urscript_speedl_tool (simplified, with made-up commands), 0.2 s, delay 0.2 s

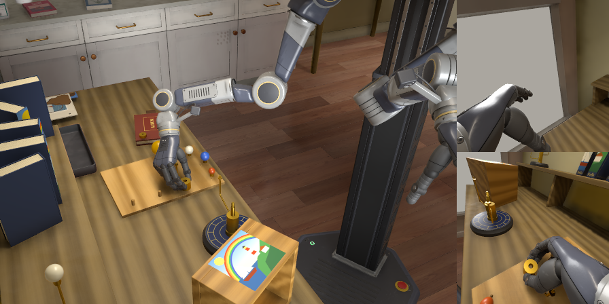R -119 816 1004, 41 89 -18, -39 0 -92, 24, tips 15 26 124, 23 65 125, 6 65 125, -10 40 63, -21 39 57. L 317 458 497, -34 85 -40, -28 31 91, 96, tips 15 12 123, 21 -106 124, 4 -106 125, -13 -107 122, -28 -104 102. Base. Camera 847, 0 58 82, 100 -1 0

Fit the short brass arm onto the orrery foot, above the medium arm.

right: speedl(in_tool([0.079, 0.006, -0.148, -0.36, 0.00, 0.73]), a=5)
right: rq_move(234)
right: set_thumb([0.002, 0.018, -0.006])
right: set_index([0.000, -0.011, -0.005])
right: set_middle([-0.003, -0.014, -0.008])
right: set_ring([0.001, 0.000, -0.014])
right: set_little([-0.003, 0.000, -0.008])
left: speedl(in_tool([0.002, 0.000, 0.001, 0.00, 0.00, 0.00]), a=5)
left: rq_move(0)
left: set_thumb([0.000, 0.000, 0.000])
left: set_index([0.000, 0.000, 0.000])
left: set_middle([0.000, 0.000, 0.000])
left: set_ring([0.000, 0.000, 0.000])
left: set_little([0.000, 0.000, 0.000])
set_base([0.000, 0.000, 0.00])
